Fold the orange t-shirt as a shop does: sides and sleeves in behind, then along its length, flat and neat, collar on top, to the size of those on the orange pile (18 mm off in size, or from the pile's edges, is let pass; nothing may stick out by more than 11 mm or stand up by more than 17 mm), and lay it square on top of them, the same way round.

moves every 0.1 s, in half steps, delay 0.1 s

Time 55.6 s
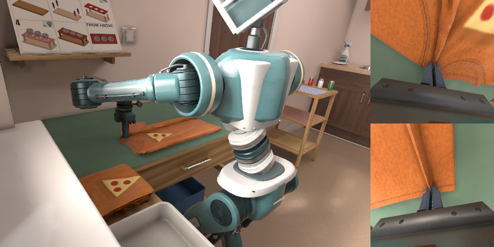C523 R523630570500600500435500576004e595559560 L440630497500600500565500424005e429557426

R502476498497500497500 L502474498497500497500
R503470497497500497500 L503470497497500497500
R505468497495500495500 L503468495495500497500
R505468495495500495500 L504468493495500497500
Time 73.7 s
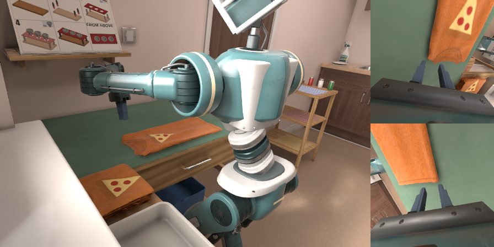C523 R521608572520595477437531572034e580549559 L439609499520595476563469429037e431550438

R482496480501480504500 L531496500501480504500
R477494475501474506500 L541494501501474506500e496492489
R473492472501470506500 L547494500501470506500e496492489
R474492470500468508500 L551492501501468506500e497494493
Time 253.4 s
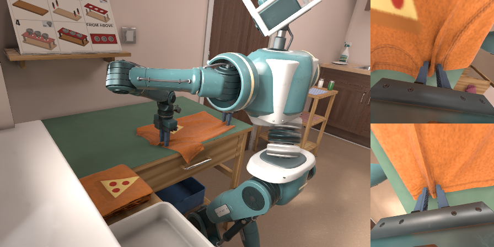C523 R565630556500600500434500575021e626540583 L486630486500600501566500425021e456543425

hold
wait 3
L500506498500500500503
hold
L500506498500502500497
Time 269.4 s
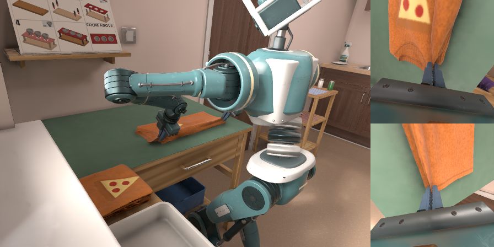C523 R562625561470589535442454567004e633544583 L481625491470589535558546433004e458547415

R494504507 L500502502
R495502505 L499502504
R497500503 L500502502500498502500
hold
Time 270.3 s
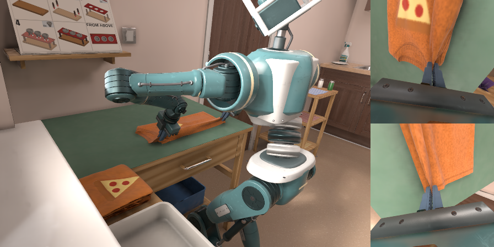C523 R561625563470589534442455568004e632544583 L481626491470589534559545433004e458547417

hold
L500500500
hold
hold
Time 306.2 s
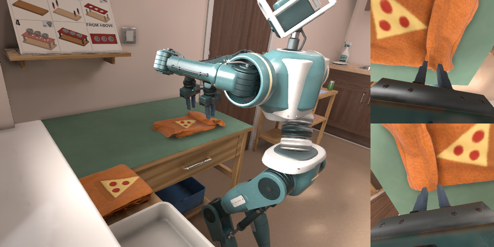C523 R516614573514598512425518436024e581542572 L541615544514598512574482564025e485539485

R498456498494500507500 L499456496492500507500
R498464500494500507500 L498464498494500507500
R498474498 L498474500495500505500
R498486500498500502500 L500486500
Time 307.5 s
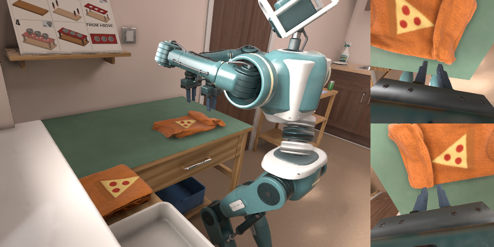C523 R515603566508599506425510435024e584537569 L540604537508599506575490565025e486532481

B480522500
B487514500
hold
hold
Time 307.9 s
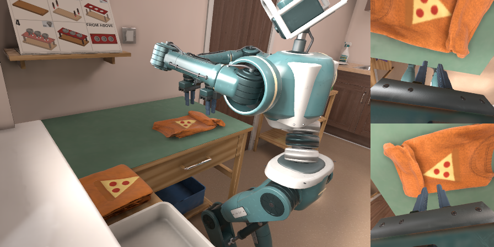C523 R513603553508599507425510435024e582537556 L538604524508599507575490565025e484532468

hold
hold
hold
hold
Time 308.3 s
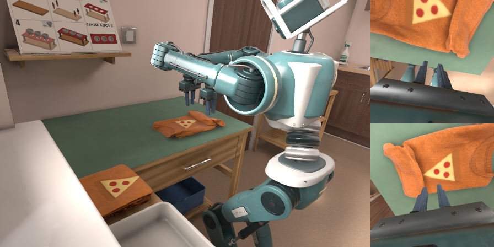C523 R513603553508599507425510435024e582537557 L538604524508599506575490565025e484532468

R503500503500504500520 L497500497500504500520
R509498504500510502500 L493498494500510502500
R515496505500516502500 L490496492500518502500
R521494509500522502500 L486496491500522502500
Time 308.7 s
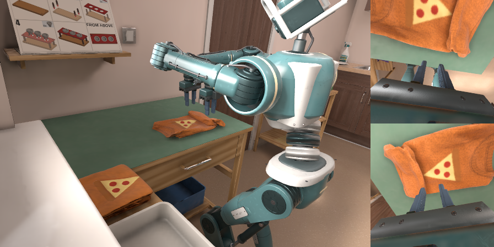C523 R514603553508600506423510438038e583537558 L537604524508600506577490563034e484532467

R527496510499528504500 L480496488497528503500
R530496511497534503500 L476496487497532505500
R533496509497536503500 L474496486499534506500
R533496507499536504500 L472498486499536504500
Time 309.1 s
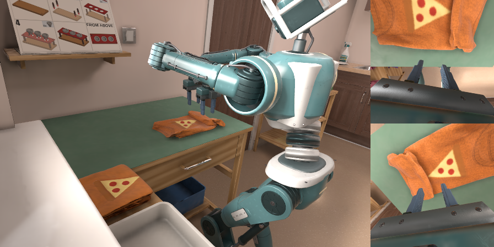C523 R520602555506600504411507454044e589535562 L534603521506600504588493546045e482532464

R533498507499534504500e540488525 L472498486497536503500
R533498507499534504500e538488523 L472498488497536505500
R534498505497536503500e537488520 L472500488499534506500
R534500503497536503500 L470500485499534506500
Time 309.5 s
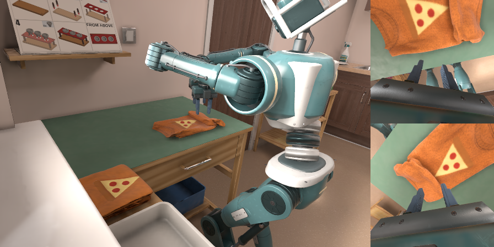C523 R527602557503600502402504478044e597533568 L528603519504600502598496521045e480531461

R533500501499534504500 L470500485497536503500
R533500501499534504500 L472500488497536503500
R533500501499536504500 L472500490499534504500e494498482
R535500499500536502500 L470502489500534502500e492498478
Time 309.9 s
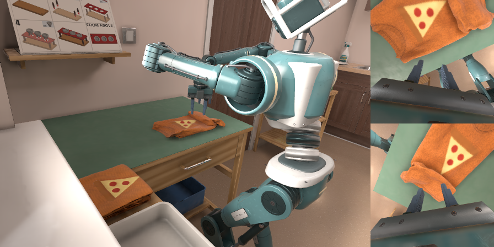C523 R534602557500600500400500504044e605532572 L522603516501600500600499495045e478532456

R535502497500534500500 L470502489500536500500e491498474
R536506495498534498500 L470504489498536500500
R534506495498536498500e527492508 L469506491498536500500
R536506493500536500500e523486505 L467510491500536500500
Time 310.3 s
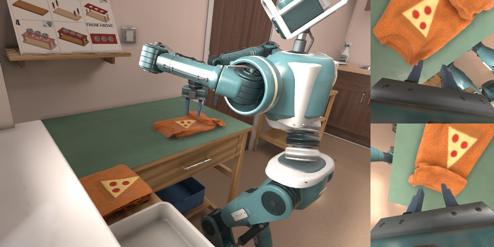C523 R541602556500600500405500530044e612531574 L515603513500600500595500470045e477532451

R537508490500536500500e525490505 L465512490500534500500
R537510488500534500500e529500508 L465512492500534500500
R537510490500534500500e529502508 L466512495500536500500
R537510488500534500500e525498505 L466512495500536500500
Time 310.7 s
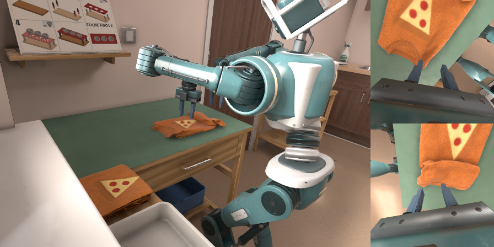C523 R549604554500600500416500554044e618529576 L508606512500600500585500447045e475534446

R534510487500532498500e522498505 L471512494500530500500
R527508489500526498500e516498503 L475510495500524500500
R520508492498520500500e512502503 L480508498500520502500
R513506495498514500500e510500502 L486506499500514502500
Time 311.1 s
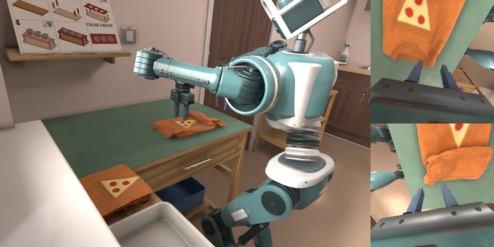C523 R556606552500600500430500571044e623529577 L502608511500600500570500429045e474535443

R507504495 L492504498
R502500498
hold
hold
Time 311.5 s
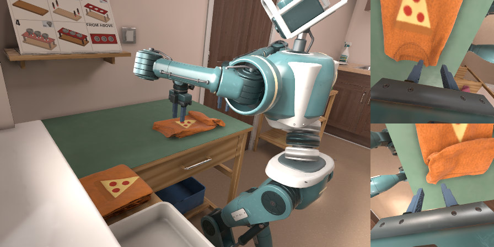C523 R558606551500600500434500576044e624529577 L500609510499600500566501425045e474536442

hold
hold
R500506500 L500504500
R500512500 L500510500
R500520502 L498518500498502500500
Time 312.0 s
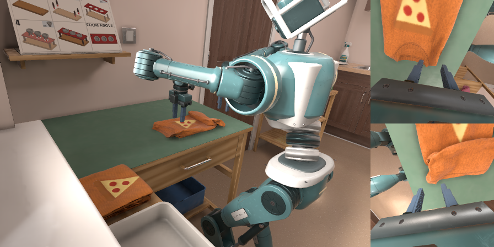C523 R558607551500600500434500575044e624529577 L500609510499600500566501425045e474536442

R499526504 L498524500
R499532504502500500500 L498530500
R499538504 L498534500
R497540503 L496538499500500498500
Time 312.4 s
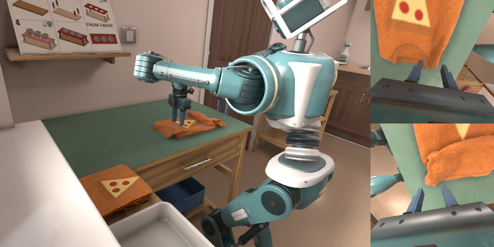C523 R558613552500600500434500575044e623532577 L499615510500600500565500424045e474538443

R499540504 L496538499
R499540504 L496538499
R499540506e494516501 L498536500
R499536504e494512501 L498532500
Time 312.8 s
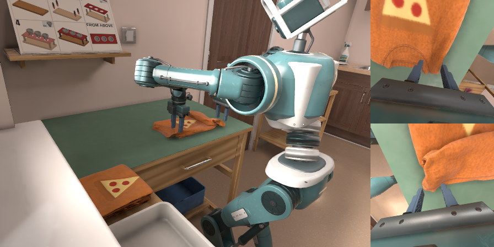C523 R557622552500600500434500575044e621537578 L499623510500600500565499424045e474542444

R500528502 L498526500
R500522502 L498520500
R500516502 L500514498
L500506500
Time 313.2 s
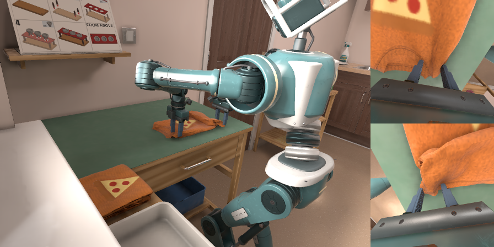C523 R557627553500600500434500575044e620539578 L498628510500600500565499424045e474545445

R500502500 L500502500
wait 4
R500502500 L500502500
R500504500 L500506500
R500506500 L500508500
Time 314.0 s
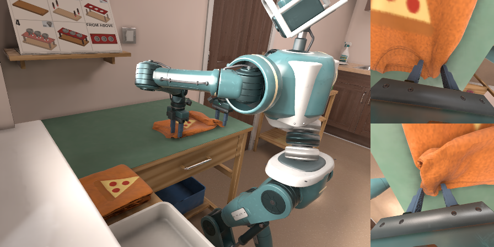C523 R557628553500600500434500575044e619540578 L498629510500600500565500424045e474545445

R500506500 L500506500
R500508500 L498506500
R500508500 L498506500
R500506500
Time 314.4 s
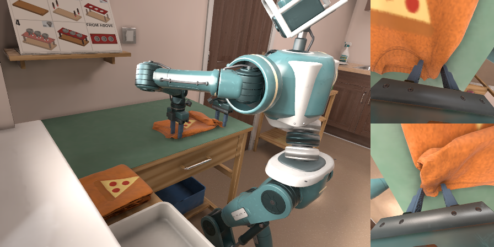C523 R557629553500600500434500575044e619541578 L498630510500600500565499424045e474546445

R500506500 L500506500
hold
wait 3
R500506500500500500490 L498506500500500500490
R500506500500500500490 L498506500500500500490
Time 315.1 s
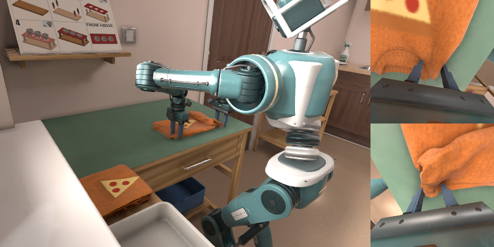C523 R557630553500600501434499575044e619541578 L498630510501600500565499424045e474546445

L500506500500500500490
R500506500498500500497
L498506500500500502497
hold
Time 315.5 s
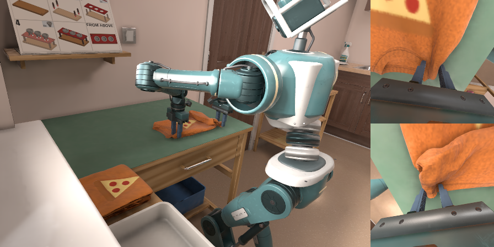C523 R557630553499600500434499575031e619541578 L498630510501600500565499424030e474546445

hold
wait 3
R502506500500500500490 L498506500500500500490
hold
hold
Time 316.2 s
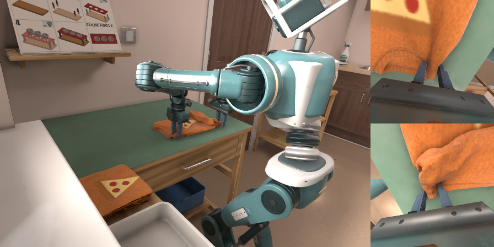C523 R557630553499600500434499575025e619541578 L498630510501600499565499424023e474546445

R500506500500500498497
hold
hold
hold
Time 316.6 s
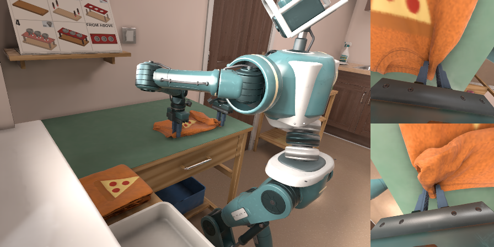C523 R557630553500600501434499576019e619541578 L498630510501600499565499424020e474546445

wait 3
R500506500498500500491 L498506502500500500490
R500506500498500500491 L498506502500500500490
R500506500500500500491 L498506500500498500491
R502508498500500500494 L500506500500498500494
R502506498500500500494 L500508500500500502495
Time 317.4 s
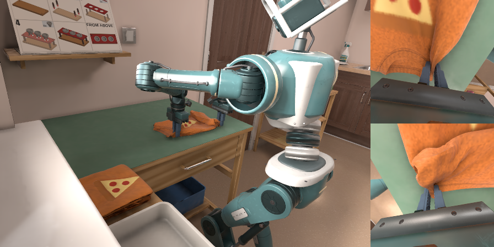C523 R557630553499600501435499576011e619541578 L498630510501600499565499424010e474546445

hold
R502508500498500498500 L498506500500500500500
hold
hold
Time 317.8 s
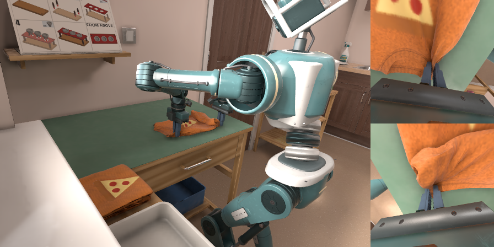C523 R557630553499600501435499576007e619541578 L498630510500600500565500424007e474546445

R502506500
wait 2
R502502500 L498502498
R503498503500500500500 L498498498
R505492507 L497494495
R506484510502500500500 L495486495502500502500
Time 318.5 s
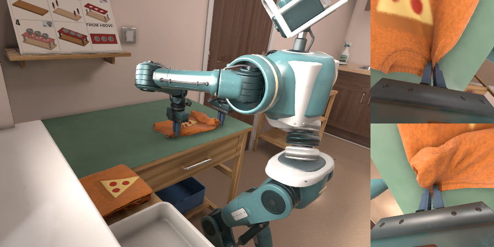C523 R557629553500600500435499576007e620541578 L498629509501600500565499424006e474546445

R508476512 L493478494
R507470514502500502500 L493472494502500502500
R507468516 L493470492502500502500
R506466518502500500500 L495466493
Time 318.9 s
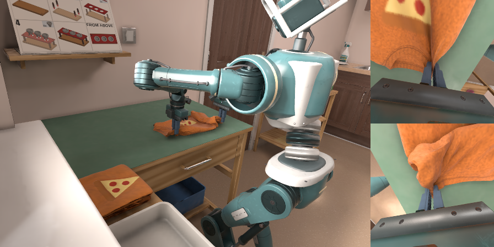C523 R559625556499600502435498576007e623538578 L497625508499600501565501424006e473544442

R506464520502500500500 L493464494502500502500
R504464519502500500500 L493464494
R504462519502500502500 L493464494502500500500
R504460521 L493462494504500501500
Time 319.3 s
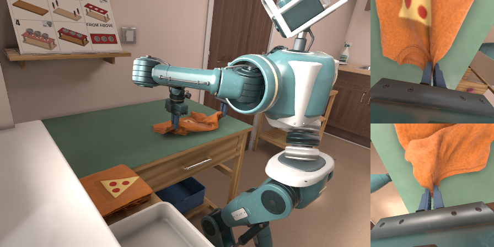C523 R560617560498600503435497576007e627535579 L496618507497600502565503424006e473540439

R504460521503500503500 L493460496503500503500
R503458523 L493458496503500505500
R501456525505500503500 L490456500505500505500
R500452527507502506500e522472494 L487452501505500505500
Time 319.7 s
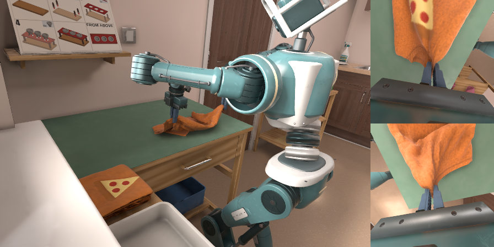C523 R561609564496600504434494575007e632531579 L494609506496600505565506424006e473537435

R500448527507500506500 L482448506505500505500e503476488
R500446531505500505500 L479448510505500505500e504474493
R499444535505500505500 L476444515507500506500e503478495
R499444535507500506500 L475444519507500504500e503480495
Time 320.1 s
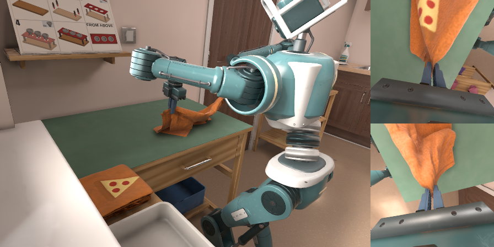C523 R561598570492599509435488575007e636526578 L490599507492599509565512425006e473533432

R495442534507500506500 L475442521505500505500
R493442533507500506500 L475442521505500505500
R492442535507500506500 L474442525507500506500
R490442535507500506500 L474440525507500506500
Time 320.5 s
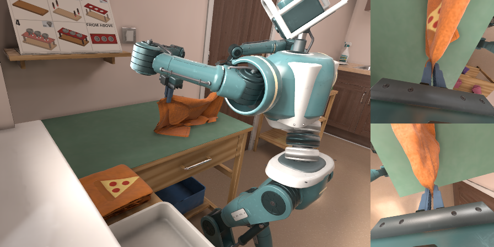C523 R560586577488598513436482574007e640522577 L485587512488598513564518425006e474528432

R489442534505500505500 L478442526507500506500
R487442534507500506500 L478442528507500506500
R485442534509500506500 L478442528507500508500
R480438535509500508500e493476492 L477438530509500508500e509472514
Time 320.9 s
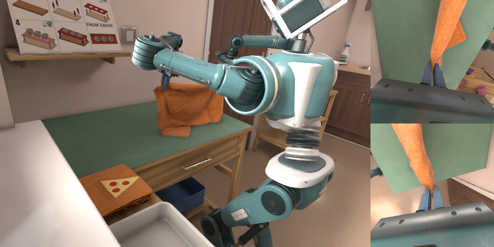C523 R558573585484597518436476574007e641519576 L480574517484597518563524426006e475525434

R478436534509500508500e490474490 L479436532510500508500e511470515
R477434538510500508500 L476434536510500508500
R477434538510500508500 L474434537510500508500
R475434540510500508500 L474434537510500508500
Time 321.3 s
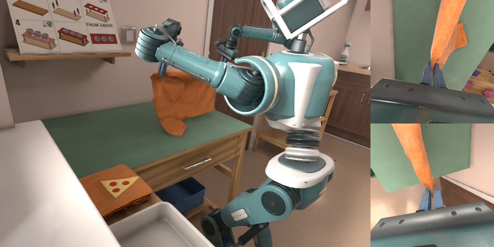C523 R553560592479595524438468572007e639514574 L475561524479595524562532428006e477519438

R475438542510500508500 L474436537509500508500
R473444541510500508500 L473442539509500508500
R475452542509500508500 L473452539510500508500
R475460540509500508500e479484491 L473460539510500508500
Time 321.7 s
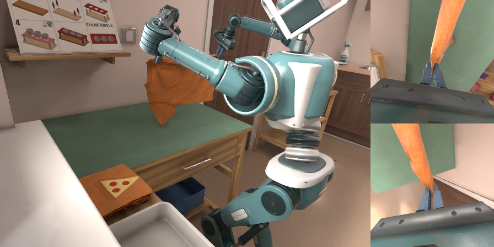C523 R548547601474592530440460569007e634511572 L469547532474592530560540430006e479515443

R476468538510500508500 L474468537509500508500
R476476536510500508500 L474476535509500508500
R476484536507500508500 L474482535509500508500e509492522
R476486536507500506500 L476486536507500506500e511492523
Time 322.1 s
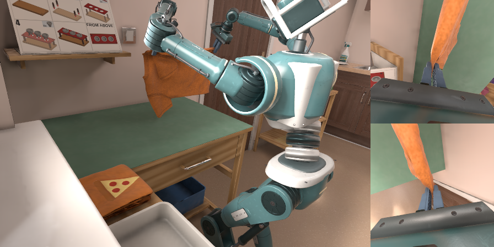C523 R543540609469588536442452566007e630509571 L463540540469588536557548433006e482513449

R476486536507502506500 L476486534507500506500
R478488536507502506500 L476488534507500506500
R478490534507500506500 L476490534507500506500
R478492534507500506500 L479492532507500506500
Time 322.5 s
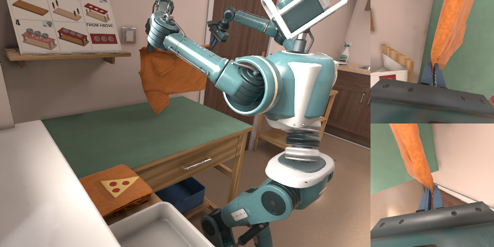C523 R538537617466585540445447564007e624510571 L458537548465585540555553436006e484512454

R480494528507500506500 L482494529507500506500
R483496523505500505500 L483496523505500505500
R488498518503500505500 L488498518503500505500
R493500515503500503500 L491498512503500503500
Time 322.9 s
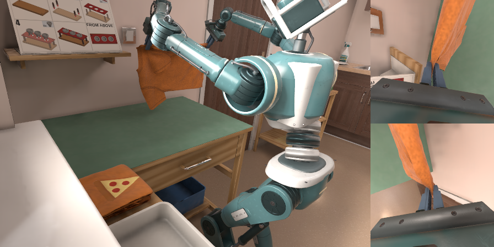C523 R533535623463582543446443562007e620511570 L454536554462582543553557438006e486513459

R496500507
L498500502
hold
hold
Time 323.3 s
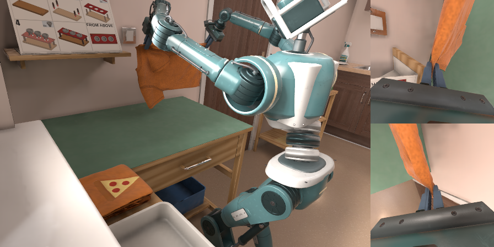C523 R532535625462581544447442561007e618512570 L453536556462581545553559439006e486513461

hold
hold
hold
hold
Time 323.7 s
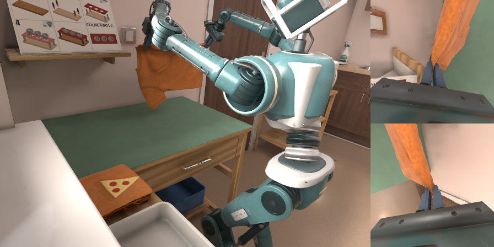C523 R532535625462581544447442561007e618512570 L453536556461581545553559439006e486513461

hold
hold
R500504500 L500504500
R500510500 L500510500
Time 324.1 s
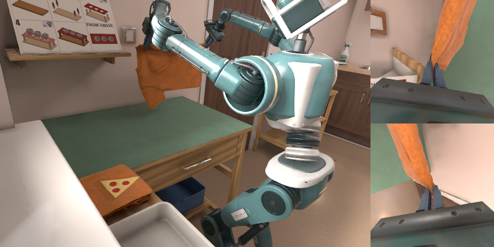C523 R532535625462581544447442561007e618512570 L453536556462581545553559439006e486513461

R502516500 L500516498
R504522501 L500522498
R505528497 L501528496
R505532495e519506506 L503532495500498500500
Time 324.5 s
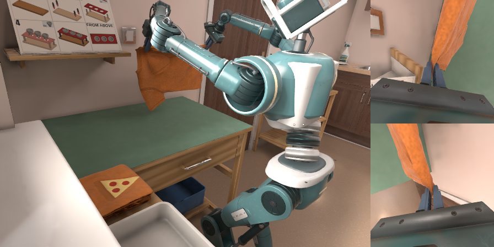C523 R533539625462581544447442561007e620513571 L453539555462581545553559439006e485515460

R508534493e521506507 L504536491e489506483
R510534494500500502500e523508509 L506536489
R513536488 L509536486
R518536483 L516538481
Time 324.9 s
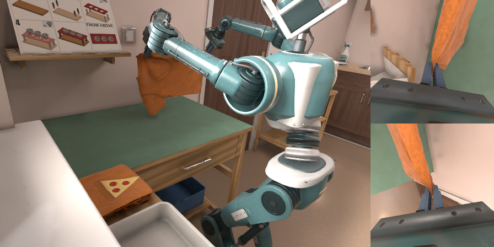C523 R534546623462581544447441561007e624515573 L454546554461581544553559439006e483517456

R523538476 L520538474
R527538471 L525536469
R530536466498500498500 L528538465498500500500
R530536464 L530538464
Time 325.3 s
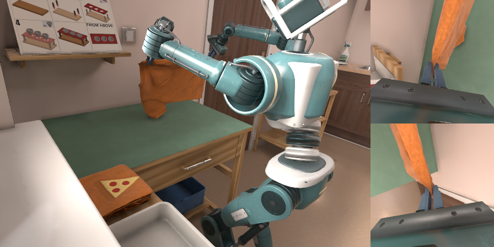C523 R539554619461581544447441561007e632517575 L458555549461581544553559439006e479520450

R530538464 L528538463
R532540466e538506502 L528540465
R531540468 L528540467498500498500
R529540469498500500500 L528540467
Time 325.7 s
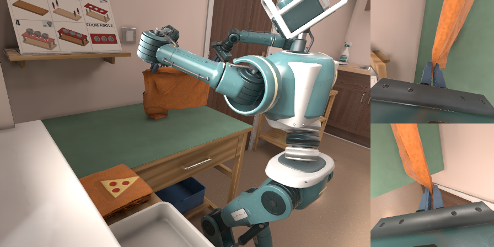C523 R545562611462582544447442562007e640519576 L465563541462581544553558439006e477522443

R527542469 L528542467
R527542469498500498500 L528544467498500500500e495508476
R529542467498500498500 L528544467
R529546467498500498500 L528542467498500498500
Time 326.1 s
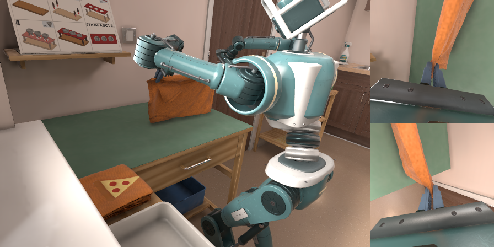C523 R551571604462582543446443562007e646521576 L471572534463582543554557438006e475525437

R529546467498500498500 L528544467497500497500
R529544467498500498500 L528546467
R529544467498500498500e521510498 L528546467498500500500
R529546467e521510498 L528546467498500498500
